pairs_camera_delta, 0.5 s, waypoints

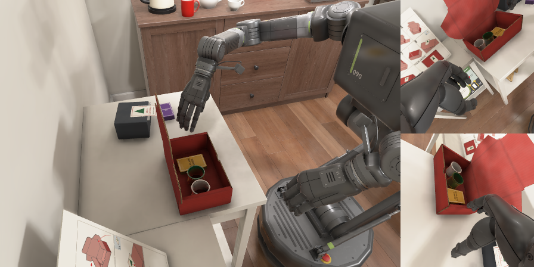R -14 -50 892, -16 74 66, -32 59 -74, 96, tips 15 -9 124, 21 102 125, 4 103 125, -13 104 122, -27 101 104. L 237 145 620, 0 61 80, 100 -1 1, 34, tips 15 -22 125, 21 -72 126, 4 -72 126, -12 -72 122, -27 -74 109. Base. Camera 1444, 0 -73 -68

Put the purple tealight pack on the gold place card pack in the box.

R: position x=-99 y=-73 z=+103 rotation rx=+4.1 ry=-28.0 rz=-21.0 thumb thumb_x=+0 thumb_y=-1 thumb_z=+0 index index_x=+0 index_y=+2 index_z=+0 middle middle_x=+0 middle_y=+1 middle_z=+0 ring ring_x=+0 ring_y=+1 ring_z=+0 little little_x=-1 little_y=+2 little_z=-1 | L: position x=+0 y=+0 z=+0 grip=+1 thumb thumb_x=+0 thumb_y=+0 thumb_z=+0 index index_x=+0 index_y=+0 index_z=+0 ring ring_x=+0 ring_y=+0 ring_z=+0 little little_x=+0 little_y=+0 little_z=+0 | base forward=+0 left=+0 turn_left=+0.0
